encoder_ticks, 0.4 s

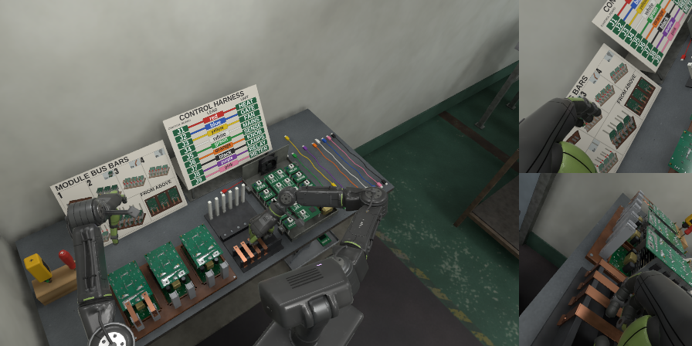R joints 58 83 -75 111 119 -50 -65, 372 -293 51, 3 9 -100, 26 96 9, 13, tips 18 28 106, 17 67 108, 7 44 74, -10 41 66, -22 39 59. L joints 116 18 -93 51 113 -73 -11, 618 74 381, -1 0 -100, -70 71 0, 96, tips 15 22 118, 21 -115 119, 4 -115 120, -13 -116 116, -28 -113 96. Torso joints 403. Base. Camera -29 294 1339, 37 -51 -78, -77 -64 5
2710,2987,1189,3306,3399,1477,1310,13,18,28,106,17,67,108,7,44,74,-10,41,66,-22,39,59,3367,2258,990,2625,3339,1215,1923,96,15,22,118,21,-115,119,4,-115,120,-13,-116,116,-28,-113,96,403,0,0,2048

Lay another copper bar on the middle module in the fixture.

2710,2986,1189,3307,3397,1478,1311,5,18,33,106,17,62,108,7,44,75,-10,41,66,-22,39,59,3367,2258,990,2625,3339,1215,1923,96,15,22,118,20,-115,119,4,-115,121,-13,-116,116,-28,-113,96,403,0,0,2048
